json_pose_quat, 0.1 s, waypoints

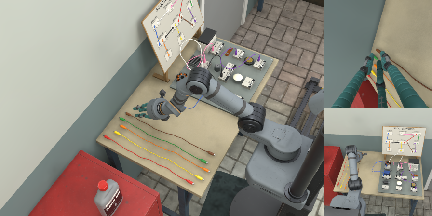R 768 80 57, 76 1 -64, -31 -87 -38, 24. Base. Camera 2 911 1653, 34 -46 -82, -85 -52 -6
{"arm": {"position": [0.768, 0.080, 0.057], "rotation": [0.113, -0.877, 0.230, -0.406], "gripper": 0.024}, "base": [0.000, 0.000, 0.000]}

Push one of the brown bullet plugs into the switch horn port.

{"arm": {"position": [0.778, 0.086, 0.034], "rotation": [0.112, -0.876, 0.230, -0.408]}, "base": [0.000, -0.001, 0.000]}
